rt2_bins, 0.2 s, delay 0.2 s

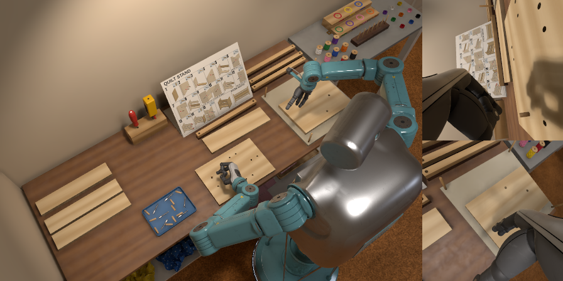R 460 -210 1011, -6 58 -81, 16 -80 -59, 96, tips 15 -12 123, 21 104 125, 4 107 125. L 422 222 905, 63 48 -61, -71 67 -20, 0, tips 21 -45 81, 17 -48 124, 6 -44 74. Base. Camera -170 630 2397, 43 -27 -86, -57 -82 -2

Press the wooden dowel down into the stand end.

0 128 128 128 128 128 128 1 128 128 128 128 128 128 128 128 128 132 132 128 91 143 135 255 128 128 128 128 128 128 128 128 128 128 128 128
